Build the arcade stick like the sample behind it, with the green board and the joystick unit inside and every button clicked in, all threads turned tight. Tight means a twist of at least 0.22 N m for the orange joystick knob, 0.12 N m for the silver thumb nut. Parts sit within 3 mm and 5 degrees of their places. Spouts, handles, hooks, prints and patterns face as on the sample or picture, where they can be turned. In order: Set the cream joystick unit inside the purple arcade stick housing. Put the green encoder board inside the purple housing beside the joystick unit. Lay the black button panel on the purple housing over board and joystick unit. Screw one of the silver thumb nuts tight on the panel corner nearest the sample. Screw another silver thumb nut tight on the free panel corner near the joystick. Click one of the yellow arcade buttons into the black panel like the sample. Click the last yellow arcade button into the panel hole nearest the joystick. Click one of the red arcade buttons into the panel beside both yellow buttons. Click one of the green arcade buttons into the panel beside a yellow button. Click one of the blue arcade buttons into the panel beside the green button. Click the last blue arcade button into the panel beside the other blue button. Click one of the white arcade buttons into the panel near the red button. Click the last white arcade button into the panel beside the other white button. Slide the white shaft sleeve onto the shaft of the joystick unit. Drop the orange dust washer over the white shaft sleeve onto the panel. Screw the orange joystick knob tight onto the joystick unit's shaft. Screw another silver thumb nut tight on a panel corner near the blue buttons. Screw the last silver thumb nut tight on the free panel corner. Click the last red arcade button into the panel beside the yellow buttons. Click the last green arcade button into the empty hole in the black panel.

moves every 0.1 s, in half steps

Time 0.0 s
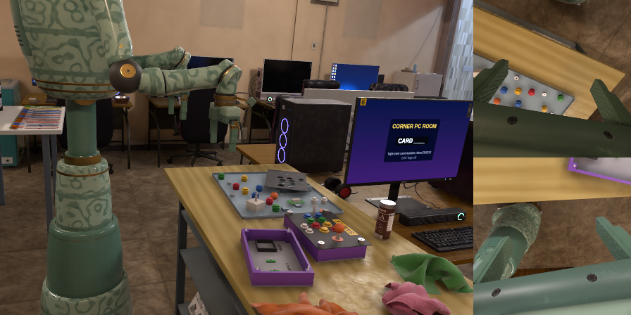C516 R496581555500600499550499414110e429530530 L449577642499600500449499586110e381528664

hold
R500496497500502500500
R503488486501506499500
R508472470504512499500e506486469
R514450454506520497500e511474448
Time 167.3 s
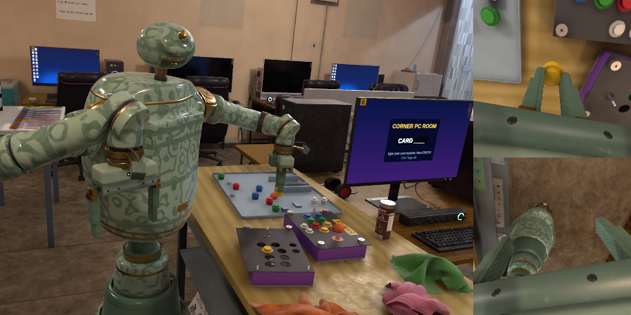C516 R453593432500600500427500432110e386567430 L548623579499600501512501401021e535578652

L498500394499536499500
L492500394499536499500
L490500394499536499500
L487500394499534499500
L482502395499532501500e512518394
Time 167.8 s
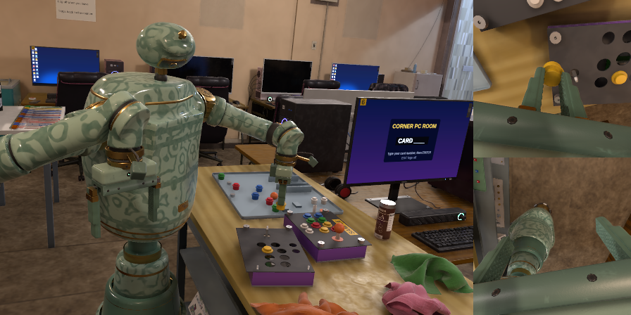C516 R453593432500600500427500432110e386567430 L546623549500600501478501402021e546583622

L480508395499530501500e501524394
L481514399499526499500e492524399
L481532413499518499500
L484548432497508500500
L491550464497502500500
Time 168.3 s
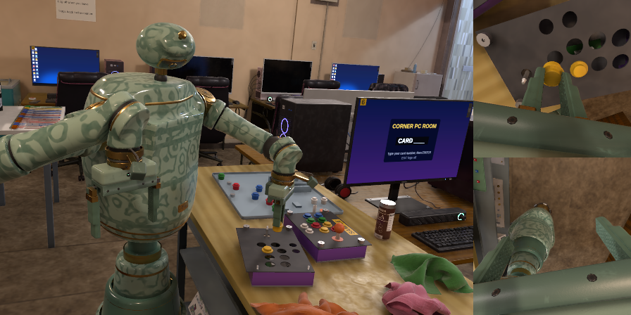C516 R453593432500600500427500432110e386567430 L541631525500600501461501408021e543590596

L497540491
L500524503
hold
hold
hold
L500514500
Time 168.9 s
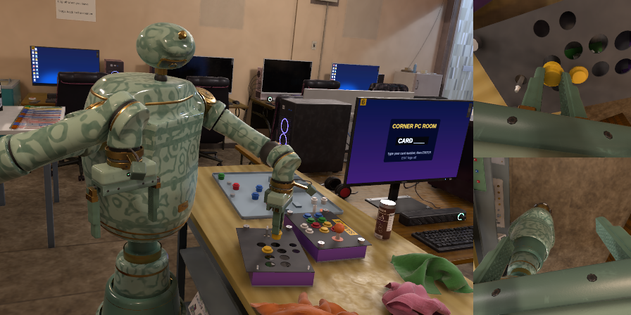C516 R453593432500600500427500432110e386567430 L541636525500600500461500408021e541595596

L500528500
L499528501
L499522501
L500520500
L500522500e486520500
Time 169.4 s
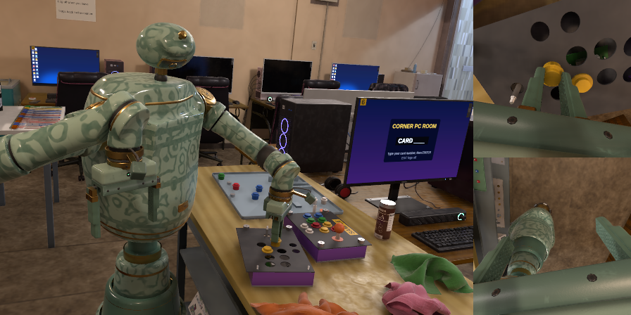C516 R453593432500600500427500432110e386567430 L541643525500600501461501408021e538599596

L499524501
L499522501
L499524501
L501530501
L500532503
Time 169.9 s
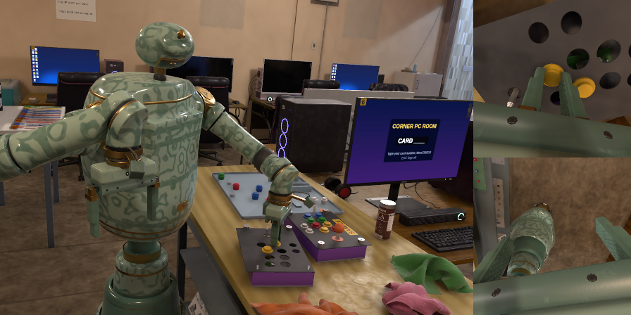C516 R453593432500600500427500432110e386567430 L541645525501600500461500408021e536602596

hold
L499530501
hold
L499526501
L499512501
L499498501
L499496501
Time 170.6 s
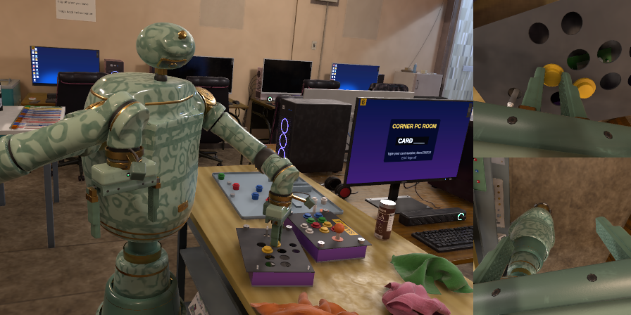C516 R453594432500600500427500432110e386567430 L541645525500600501461501408021e537602596

hold
hold
hold
hold
L499498501500500500510
L499496501500500500508
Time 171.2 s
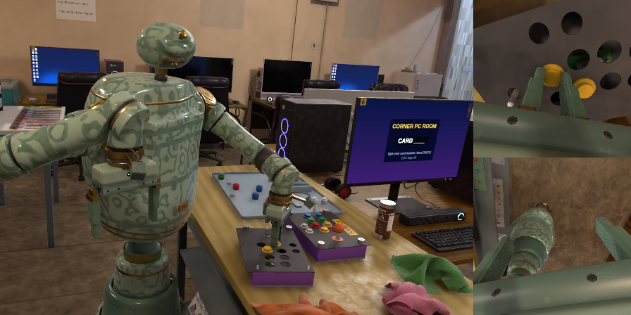C516 R453593432500600500427500432110e386567430 L541645525500600500461500408030e536602596

L500478500500498500500
L501454501500494500500
L502436520500486500500
L503432544500478500503
L508450572501474501500e527462566
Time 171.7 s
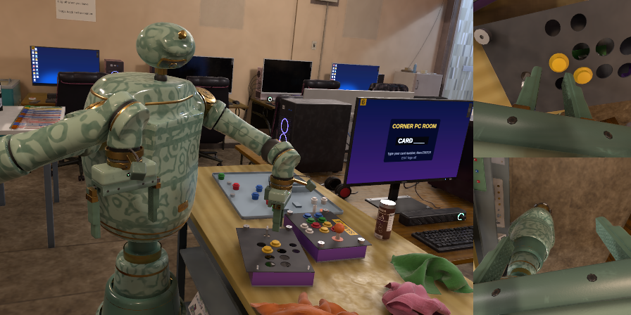C516 R453593432500600500427500432110e386567430 L542632530501600500471500404029e543592600

L511472595501472501500e515476591
L513486606501470501500e505482603
L512494608501470501500
L509500608501468501500
L510500609501468501500
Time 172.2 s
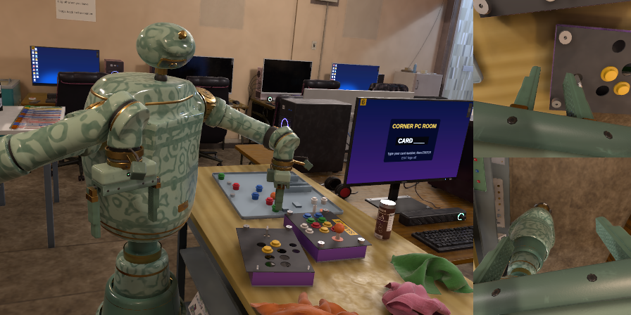C516 R453593432500600500427500432110e386567430 L545628557501600500499500400032e543587628

L509500608501468501500
L508502609501466501500
L506502608500466500500
L505500609500468500500
L503500608501468501500
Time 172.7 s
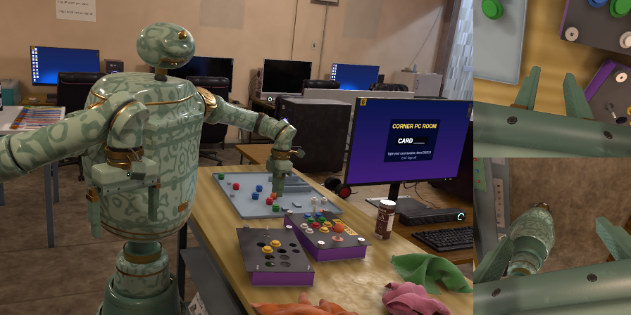C516 R453593432500600500427500432110e386567430 L547628587501600500530499405032e530579658

L502500606501468501500
L502502606501470501500
L499504606500472500500
L499510606501472499500
L499520603503474500500
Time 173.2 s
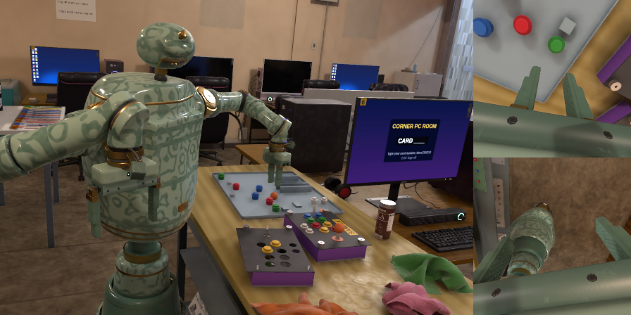C516 R453593432500600500427500432110e386567430 L547629617500600500556500417032e510559677

L500538586500478500500
L499554568500482500500
L499552540
L500538514
L499520501500498500500
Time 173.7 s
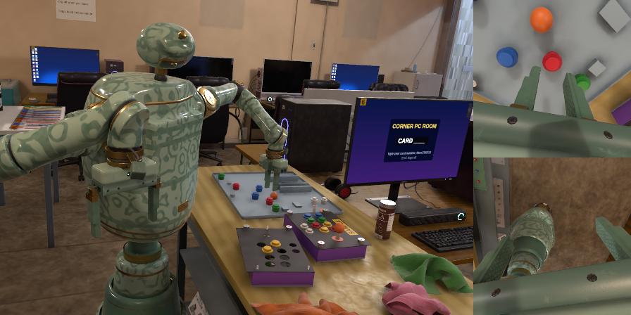C516 R453593432500600500427500432110e386567430 L547641632500600501566500425032e505552680

hold
hold
hold
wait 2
L500514500
L500528500
